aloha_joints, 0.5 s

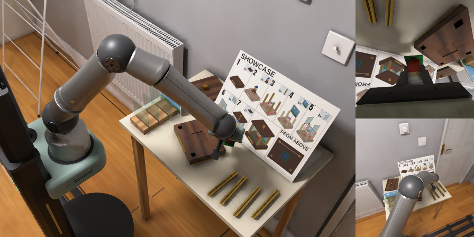R joints 58 33 4 99 44 51 -112, 463 -380 907, 52 25 -82, -46 89 -2, 29. Torso joints 452. Camera -221 -863 1850, 46 51 -72, 74 -67 1
[1.004, 0.576, 0.064, 1.722, 0.766, 0.889, -1.950, 0.27, 0.452]

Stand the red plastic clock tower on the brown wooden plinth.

[1.025, 0.552, 0.121, 1.753, 0.645, 1.057, -2.165, 0.21, 0.452]
